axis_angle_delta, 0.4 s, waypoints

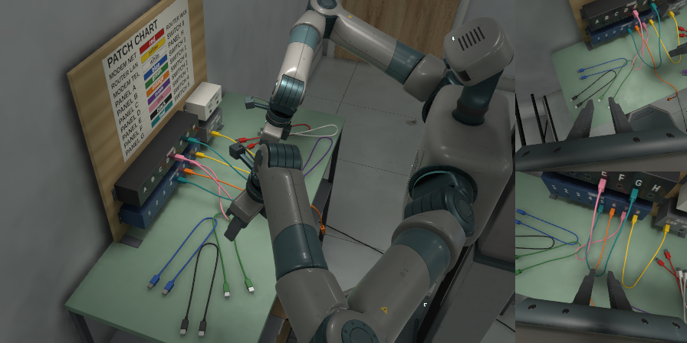R 543 1 153, 28 4 -96, 14 -99 0, 29. L 473 337 258, 35 -10 -93, -26 -96 1, 36. Base. Camera 211 977 1054, 24 -70 -67, -94 -34 2

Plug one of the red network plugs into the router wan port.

right position: -12.7 -1.7 -7.5; rotation: -0.13 0.77 0.63 10.7; gripper: 3.3
left position: 0.0 0.0 0.0; rotation: 0.89 -0.42 0.21 0.1
base: 0.0 0.0 0.0
